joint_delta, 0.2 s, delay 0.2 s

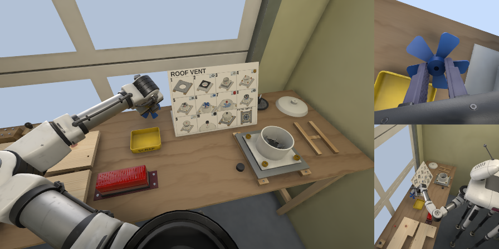R joints -68 94 89 115 -63 -73 90, 803 108 134, 55 12 -83, 54 -80 25, 24. Torso joints 664. Base. Camera 250 -7 606, 68 -6 -73, -9 -100 0

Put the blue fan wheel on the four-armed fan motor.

R389544536704693548565494 T501 B500500500
